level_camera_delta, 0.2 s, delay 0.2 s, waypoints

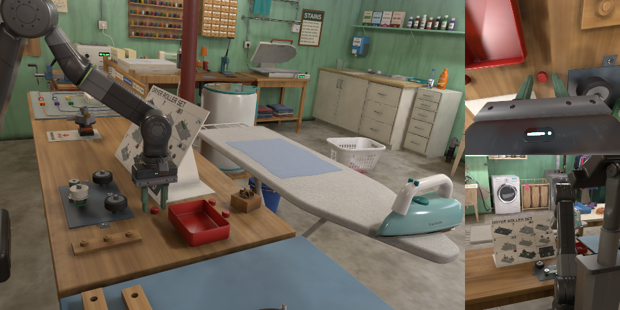R -172 481 880, 0 100 0, -88 0 -48, 40. Base. Camera 501, 3 34 94, 100 -9 0

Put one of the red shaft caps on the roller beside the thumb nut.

R500502500500500500460 B500500500
